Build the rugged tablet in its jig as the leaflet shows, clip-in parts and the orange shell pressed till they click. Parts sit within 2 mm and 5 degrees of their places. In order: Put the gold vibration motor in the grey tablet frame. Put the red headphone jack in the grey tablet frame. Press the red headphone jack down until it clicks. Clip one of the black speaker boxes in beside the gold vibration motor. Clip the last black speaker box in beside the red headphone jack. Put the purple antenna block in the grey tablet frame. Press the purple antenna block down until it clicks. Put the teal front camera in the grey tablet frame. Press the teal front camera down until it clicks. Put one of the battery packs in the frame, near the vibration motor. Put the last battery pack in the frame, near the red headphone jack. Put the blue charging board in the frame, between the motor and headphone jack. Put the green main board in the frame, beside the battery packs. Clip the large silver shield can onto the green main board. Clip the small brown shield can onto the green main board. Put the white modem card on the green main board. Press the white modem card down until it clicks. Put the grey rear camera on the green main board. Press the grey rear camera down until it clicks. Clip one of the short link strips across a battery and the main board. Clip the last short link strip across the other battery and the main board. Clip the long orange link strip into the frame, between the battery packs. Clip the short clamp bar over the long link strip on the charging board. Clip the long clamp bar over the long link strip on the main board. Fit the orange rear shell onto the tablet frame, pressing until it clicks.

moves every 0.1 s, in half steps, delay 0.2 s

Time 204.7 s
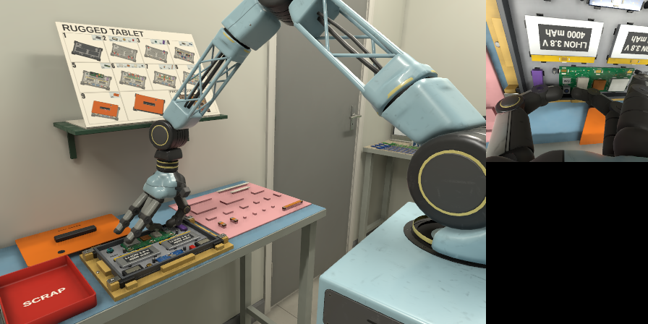C515 R440608470489599496427489432014t500480658i530619662m500518660r470623658e524457442

Ri500505496r500502498
R501496498i500505496
R501490498
R500482500i500505496
R502474501
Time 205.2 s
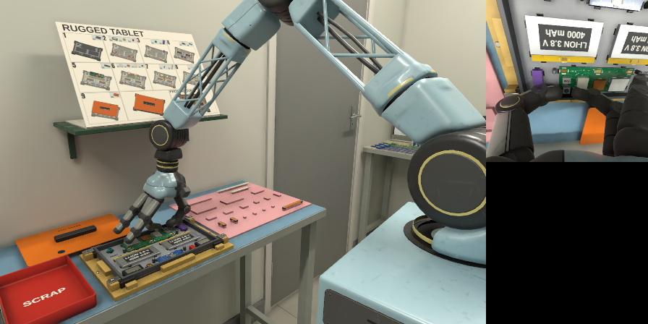C515 R440608470489599496427490432015t500480658i530620661m500518660r470623659e524457442

R502458501
R500448500
R498462499
hold
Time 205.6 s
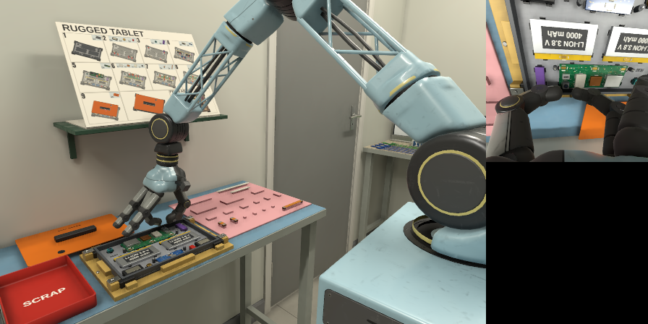C515 R441600470489599497427490432015t500480658i530623658m500518660r470623659e527452440

hold
hold
Ri500501499r500502498
Rt500510505i500488510m500495503r500489509
